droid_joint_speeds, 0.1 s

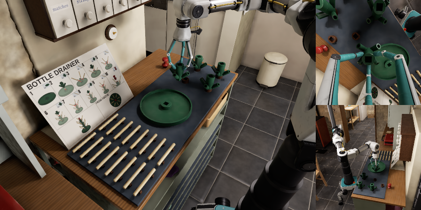R joints 50 81 -54 121 83 -89 -49, 439 -446 161, 0 0 -100, 6 100 0, 35, tips 0 -23 199, 21 12 199, -20 13 199. Torso joints 492. Camera 333 480 723, 17 -73 -66, -97 -23 0

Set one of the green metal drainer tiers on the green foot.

[0.25, -0.62, -0.13, 0.05, -0.13, -0.35, 0.52, 0.89, 0.000, 0.000, 0.000, 0.000, 0.000, 0.000, 0.000, 0.000, 0.000, -0.006]
